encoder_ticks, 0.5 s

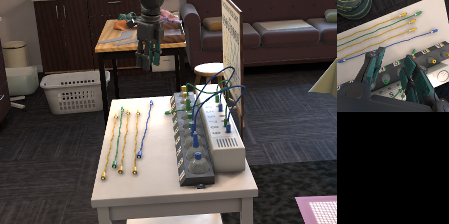R joints 132 11 29 83 -19 -58 80, 833 -55 1050, -7 19 -98, 83 56 5, 44. Torso joints 622. Base. Camera 303 -1841 1515, 30 90 -33, 94 -33 -6
3555,2172,2374,2996,1826,1386,2960,44,622,0,0,2048

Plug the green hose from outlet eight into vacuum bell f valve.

3362,2154,2454,2786,1958,1331,2948,44,622,0,0,2048
